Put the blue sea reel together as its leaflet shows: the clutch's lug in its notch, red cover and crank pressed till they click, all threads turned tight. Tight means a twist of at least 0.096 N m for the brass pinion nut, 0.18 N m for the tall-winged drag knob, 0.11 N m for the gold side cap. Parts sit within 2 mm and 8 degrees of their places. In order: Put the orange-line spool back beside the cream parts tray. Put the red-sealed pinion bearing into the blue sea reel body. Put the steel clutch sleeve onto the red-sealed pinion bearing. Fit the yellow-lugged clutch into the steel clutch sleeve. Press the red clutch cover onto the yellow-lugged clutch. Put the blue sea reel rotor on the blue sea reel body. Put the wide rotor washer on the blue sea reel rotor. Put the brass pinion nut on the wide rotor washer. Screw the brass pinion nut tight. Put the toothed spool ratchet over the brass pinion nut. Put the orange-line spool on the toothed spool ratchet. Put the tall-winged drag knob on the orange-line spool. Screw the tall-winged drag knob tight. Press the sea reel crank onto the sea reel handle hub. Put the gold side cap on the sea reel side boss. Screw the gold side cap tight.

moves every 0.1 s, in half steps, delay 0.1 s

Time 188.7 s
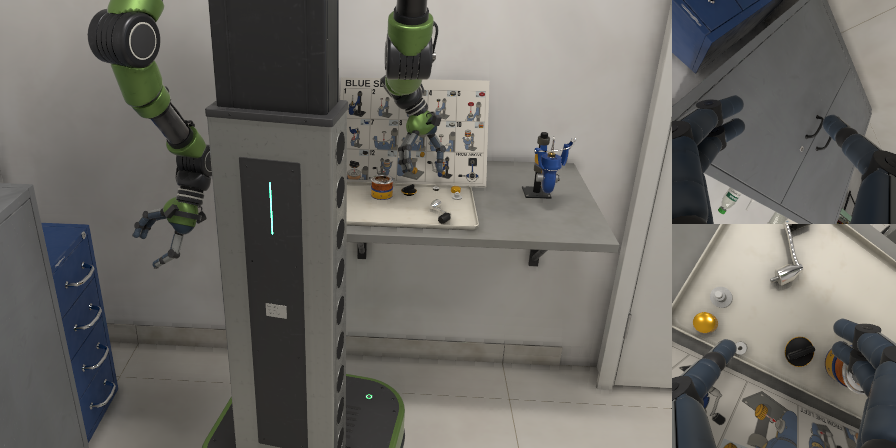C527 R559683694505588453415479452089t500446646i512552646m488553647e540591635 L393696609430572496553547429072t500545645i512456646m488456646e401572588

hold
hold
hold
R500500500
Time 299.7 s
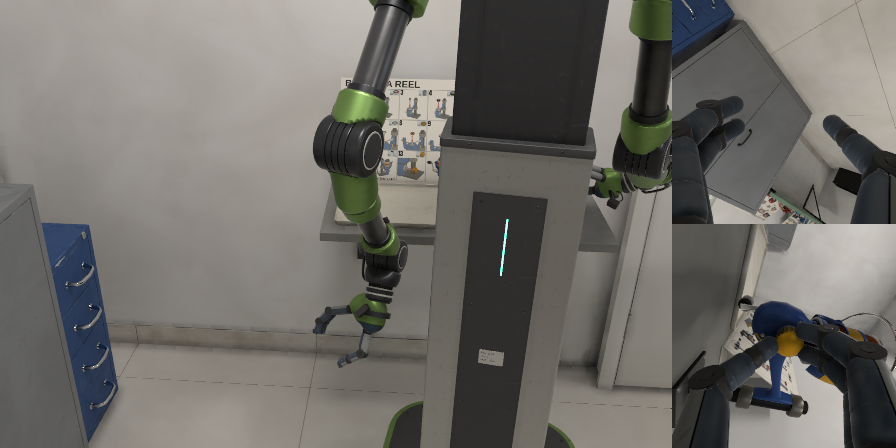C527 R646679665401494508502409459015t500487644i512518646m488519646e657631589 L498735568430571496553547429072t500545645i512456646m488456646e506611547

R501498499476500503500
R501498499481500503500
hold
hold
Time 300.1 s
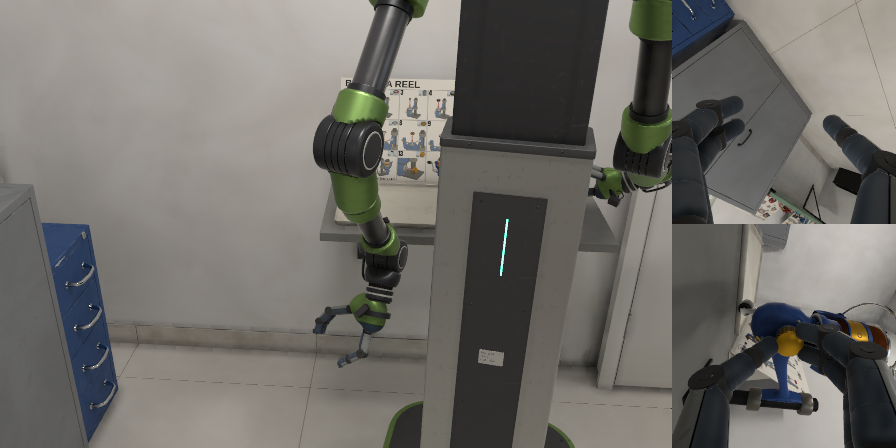C527 R646679665401493509504405469015t500487644i512518646m488519646e657630590 L498735568430571496553547429072t500545645i512456646m488456646e506611547

hold
R501498499490500501500
R501498499482500501500
R501498499476500503500
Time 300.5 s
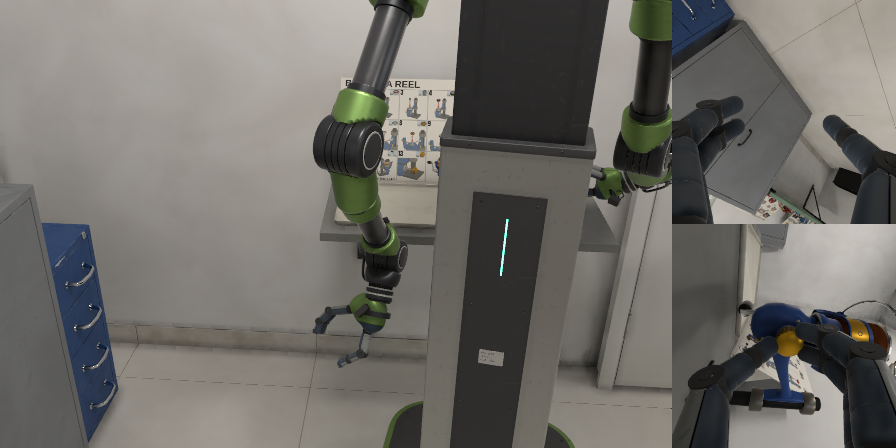C527 R646679665401494509504404473015t500487644i512518646m488519646e658630590 L498735568430571496553547429072t500545645i512456646m488456646e506611547

R500498500474500505500
R500498500480500502500
hold
hold
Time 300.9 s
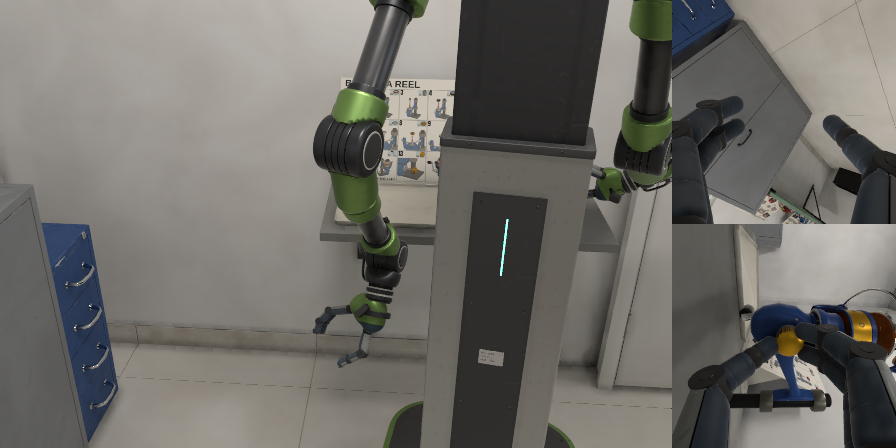C527 R646679665401494510505401484015t500487644i512518646m488519646e658630591 L498735568430571496553547429072t500545645i512456646m488456646e506611547

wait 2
Rt500512495i500491497m500490497
Rt500501500i500499500m500500501
Rt500499500i500501500m500502500
Rt500498500i500503500m500503500
Rt500498499i500503499m500503499
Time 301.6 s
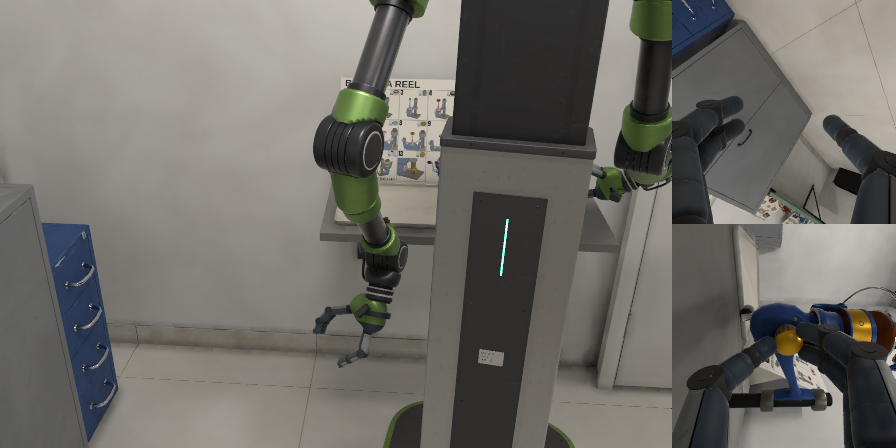C527 R646679665401494510505401484019t500484645i512520646m488521646e658630591 L498735568430571496553547429072t500545645i512456646m488456646e506611547

Ri500502500
Rm500499500
Rm500498500
Rt500496500i500499500
Rt500495501m500500501
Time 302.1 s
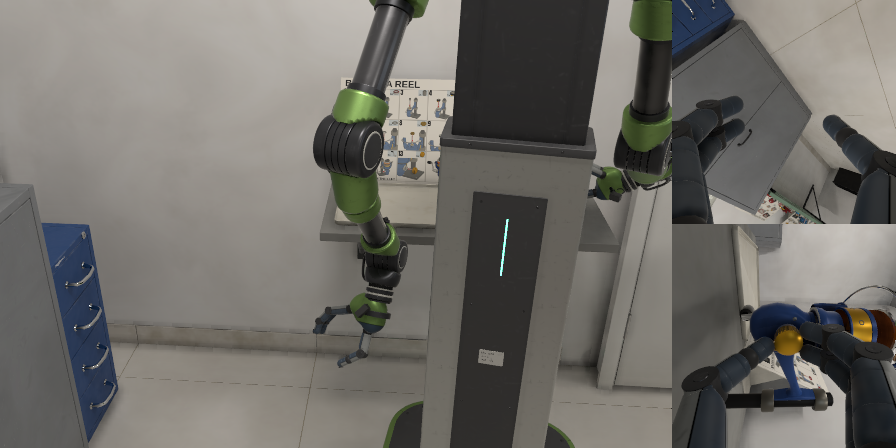C527 R646679665401494510505401485024t500481644i512522646m488521646e658630591 L498735568430571496553547429072t500545645i512456646m488456646e506611547

hold
hold
R514500498501500501500
R530498494
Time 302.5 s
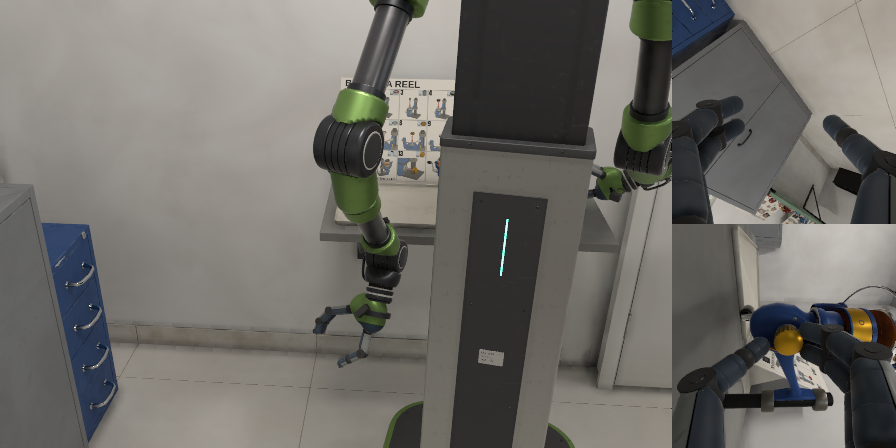C527 R646679665401494510505401485027t500478645i512522646m488522647e658630592 L498735568430571496553547429072t500545645i512456646m488456646e506611547

R549494485
R559488476
R561472457
R555460444t500499500
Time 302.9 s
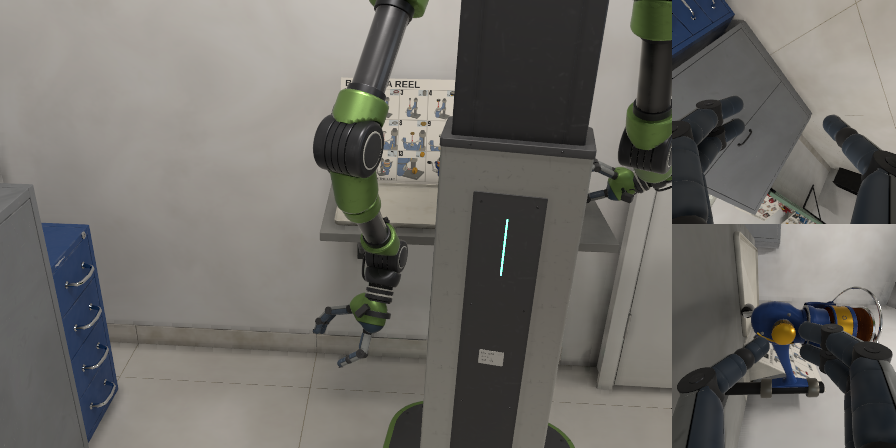C527 R656676660401493510505401484027t500478645i512522646m488522647e662629592 L498735568430571496553547429072t500545645i512456646m488456646e506611547

R545456440
R534460445
R524468459
R517478471
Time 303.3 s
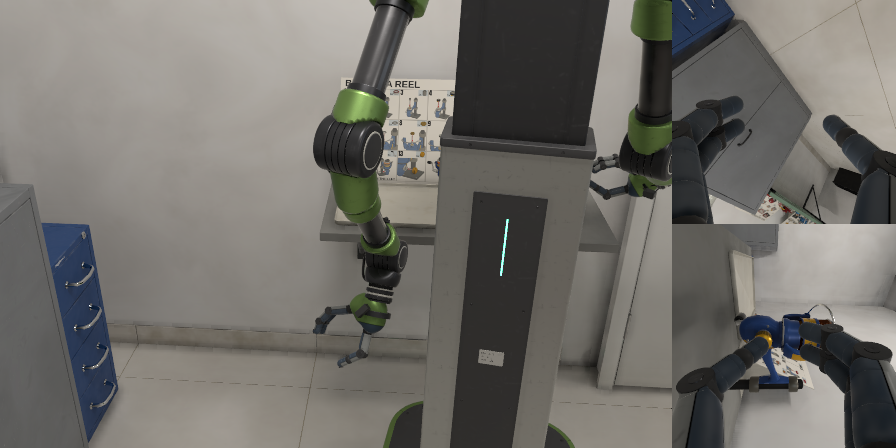C527 R662670652401493510505401484028t500477645i512522646m488522647e660631586 L498735568430571496553547429072t500545645i512456646m488456646e506611547

R509488483
hold
hold
hold
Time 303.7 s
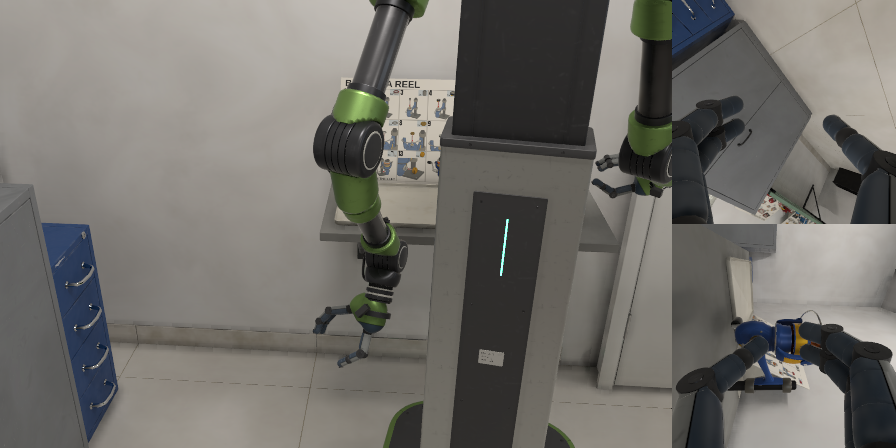C527 R663669651401493510505401484028t500477645i512522646m488522647e660631585 L498735568430571496553547429072t500545645i512456646m488456646e506611547

hold
hold
hold
hold
R500498500501500499500
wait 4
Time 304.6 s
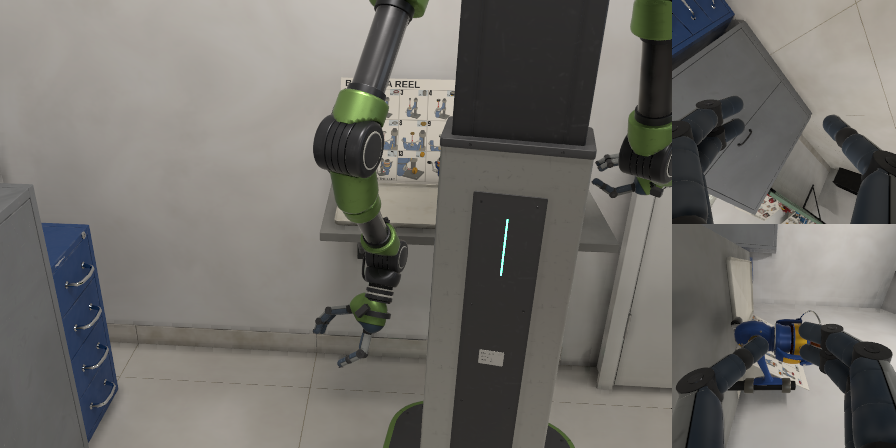C527 R663669651401494510505401484028t500477645i512522646m488522647e660631585 L498735568430571496553547429072t500545645i512456646m488456646e506611547

hold
hold
hold
hold
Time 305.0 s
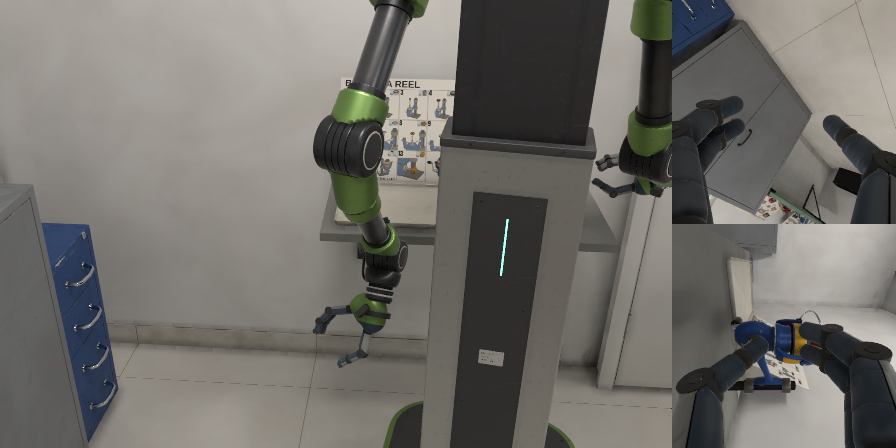C527 R663669651401494510505401484028t500477645i512522646m488522647e660631585 L498735568430571496553547429072t500545645i512456646m488456646e506611547

done
